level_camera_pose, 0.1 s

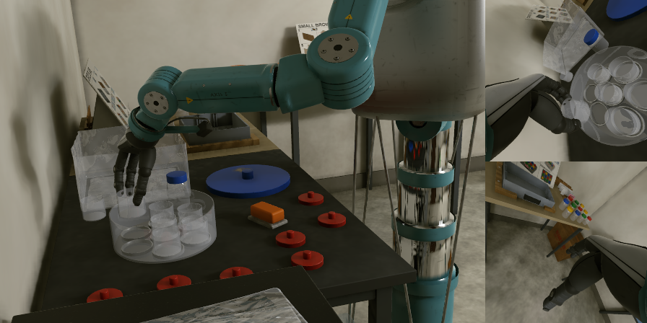R 362 320 1789, 0 100 0, -83 0 56, 96, tips 15 -12 123, 21 106 124, 4 106 125. L -225 345 928, -24 96 -15, 54 0 -84, 43, tips 15 -17 125, 24 -75 125, 6 -75 125. Base. Camera 1262, -2 31 95, 100 6 0
R591580697500600500417500556096t500500500i500500500m500500500 L444586482476596485554500416043t500500500i500500500m500500500 B500500500

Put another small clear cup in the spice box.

L444587482477596485554500416028t501490499i499505499m500505499
